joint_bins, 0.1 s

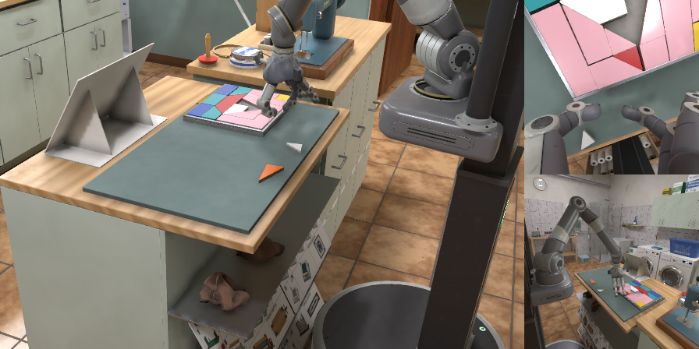R joints -46 36 -50 125 30 41 64, 496 4 70, 3 -7 -100, -29 -96 6, 30, tips 0 -28 158, 30 121 161, 0 26 160, -30 124 158. Torso joints 780. Base. Camera -215 1496 756, 40 -78 -48, -88 -48 5

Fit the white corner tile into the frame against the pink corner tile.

116 124 126 138 131 124 138 50 128 128 128 128 128 128 128 128 128 128 128 128 128 128 128 128
